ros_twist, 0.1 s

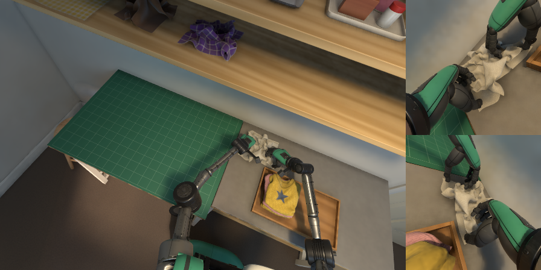R 691 -107 19, 7 6 -100, 78 62 9, 50, tips 15 15 124, 21 79 126, 4 79 125, -12 80 122, -28 82 109. L 714 39 22, 8 -6 -100, -89 45 -9, 50, tips 14 -15 124, 21 -79 125, 4 -79 125, -13 -80 121, -27 -82 109. Base. Camera 162 253 1007, 49 4 -87, 28 -95 12

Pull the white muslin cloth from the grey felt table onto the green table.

right_twist: {linear: {x: 0.000, y: -0.001, z: -0.014}, angular: {x: -0.05, y: 0.04, z: 0.00}}
right_gripper: {position: 0.050}
right_thumb: {thumb_x: 0.000, thumb_y: 0.000, thumb_z: 0.000}
right_index: {index_x: 0.000, index_y: 0.000, index_z: 0.000}
right_middle: {middle_x: 0.000, middle_y: 0.000, middle_z: 0.000}
right_ring: {ring_x: 0.000, ring_y: 0.000, ring_z: 0.000}
right_little: {little_x: 0.000, little_y: 0.000, little_z: 0.000}
left_twist: {linear: {x: -0.005, y: -0.020, z: -0.013}, angular: {x: 0.07, y: 0.09, z: -0.15}}
left_gripper: {position: 0.049}
left_thumb: {thumb_x: 0.000, thumb_y: 0.000, thumb_z: 0.000}
left_index: {index_x: 0.000, index_y: 0.000, index_z: 0.000}
left_middle: {middle_x: 0.000, middle_y: 0.000, middle_z: 0.000}
left_ring: {ring_x: 0.000, ring_y: 0.000, ring_z: 0.000}
left_little: {little_x: 0.000, little_y: 0.000, little_z: 0.000}
cmd_vel: {linear: {x: 0.000, y: 0.000}, angular: {z: 0.00}}
